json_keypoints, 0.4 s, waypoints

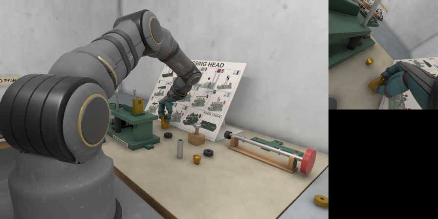R 529 332 858, 0 0 -100, 3 100 0, 11, tips 13 28 105, 18 52 106, 3 52 105. Base. Camera -16 -294 1117, 63 73 -25, 76 -64 3
{"arm": {"points": [528.9, 332.3, 978.3, 528.9, 316.8, 858.3, 529.7, 347.8, 858.3], "thumb": [13.5, 28.4, 104.6], "index": [18.4, 52.1, 105.6], "middle": [2.9, 51.9, 105.4]}, "base": [0.0, 0.0, 0.000]}

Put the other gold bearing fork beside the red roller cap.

{"arm": {"points": [456.5, 417.9, 1070.6, 456.9, 407.4, 950.6, 457.1, 427.4, 950.6], "thumb": [13.6, 43.4, 99.2], "index": [17.7, 43.8, 102.3], "middle": [3.3, 45.3, 102.8]}, "base": [-0.1, 0.1, 0.000]}
